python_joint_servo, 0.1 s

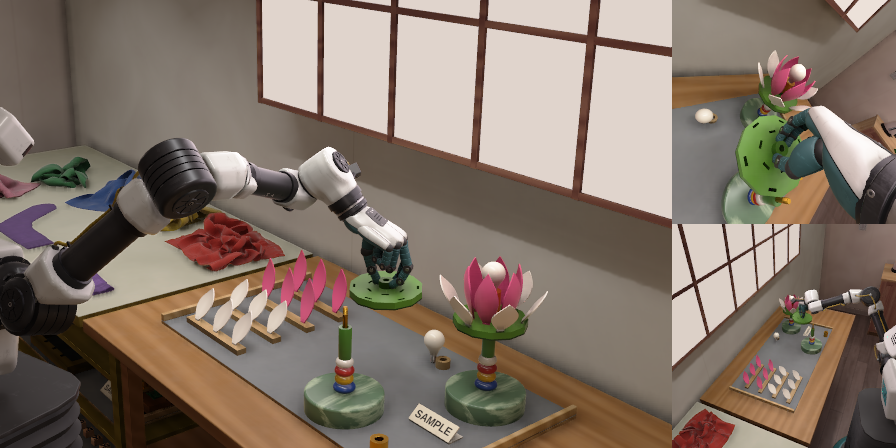R joints -8 139 92 97 -63 93, 533 -556 251, 3 -1 -100, 29 -96 2, 17, tips 15 31 124, 24 63 125, 5 63 125, -10 43 56, -22 42 51. Torso joints 190. Base. Camera -835 -1403 915, 77 54 -33, 58 -82 1
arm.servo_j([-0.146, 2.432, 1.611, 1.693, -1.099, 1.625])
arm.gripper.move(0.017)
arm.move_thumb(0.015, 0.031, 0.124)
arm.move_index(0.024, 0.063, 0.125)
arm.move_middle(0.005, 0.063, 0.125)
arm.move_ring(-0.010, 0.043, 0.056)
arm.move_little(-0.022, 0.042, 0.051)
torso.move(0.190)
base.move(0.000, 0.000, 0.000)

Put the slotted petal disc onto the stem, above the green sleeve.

arm.servo_j([-0.018, 2.417, 1.746, 1.683, -1.262, 1.738])
arm.gripper.move(0.002)
arm.move_thumb(0.016, 0.049, 0.118)
arm.move_index(0.022, 0.054, 0.122)
arm.move_middle(0.005, 0.052, 0.120)
arm.move_ring(-0.011, 0.042, 0.056)
arm.move_little(-0.021, 0.041, 0.052)
